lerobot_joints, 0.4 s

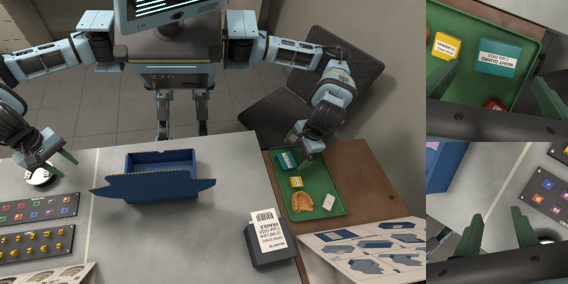R joints 127 64 -80 103 105 -89 -7, 515 -305 957, 9 28 -95, 76 -64 -12, 40. L joints 114 80 -74 109 97 -93 -48, 449 426 893, 3 -13 -99, -98 -21 0, 104. Torso joints 329. Base. Camera 848 93 1607, -54 6 -84, 5 100 4
{"right_j1.pos": 127.2, "right_j2.pos": 63.5, "right_j3.pos": -80.1, "right_j4.pos": 103.5, "right_j5.pos": 104.6, "right_j6.pos": -88.5, "right_j7.pos": -6.9, "right_grip.pos": 36, "left_j1.pos": 113.8, "left_j2.pos": 80.2, "left_j3.pos": -74.0, "left_j4.pos": 109.4, "left_j5.pos": 97.1, "left_j6.pos": -92.6, "left_j7.pos": -48.3, "left_grip.pos": 94, "t1.pos": 329.3, "forward.pos": 0.0, "left.pos": 0.0, "turn_left.pos": 0.0}

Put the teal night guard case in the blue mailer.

{"right_j1.pos": 127.2, "right_j2.pos": 63.5, "right_j3.pos": -80.1, "right_j4.pos": 103.4, "right_j5.pos": 104.6, "right_j6.pos": -88.5, "right_j7.pos": -6.9, "right_grip.pos": 36, "left_j1.pos": 112.1, "left_j2.pos": 79.6, "left_j3.pos": -74.7, "left_j4.pos": 110.2, "left_j5.pos": 95.9, "left_j6.pos": -90.4, "left_j7.pos": -47.2, "left_grip.pos": 76, "t1.pos": 329.3, "forward.pos": -0.1, "left.pos": -0.1, "turn_left.pos": 0.0}
